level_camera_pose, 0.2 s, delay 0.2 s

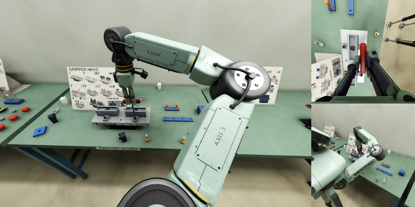R -116 308 384, 0 100 0, 2 0 -100, 15. Base. Head 1 41. Camera 538, 0 65 76, 100 0 0
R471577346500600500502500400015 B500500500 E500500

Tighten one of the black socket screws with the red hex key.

R471575346500600500498500400000
